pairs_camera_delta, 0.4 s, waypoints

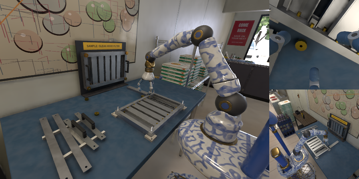R 92 8 929, -7 92 39, -65 25 -72, 78, tips 0 -48 147, 40 23 146, -40 24 147. Base. Camera 1301, 7 -92 -39

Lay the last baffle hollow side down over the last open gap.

position x=-66 y=-32 z=+126 rotation rx=+0.9 ry=-1.7 rz=+0.7 grip=+1 thumb thumb_x=+0 thumb_y=+0 thumb_z=+0 index index_x=+0 index_y=+1 index_z=+0 middle middle_x=+1 middle_y=+0 middle_z=+0 | base forward=+0 left=+0 turn_left=+0.0
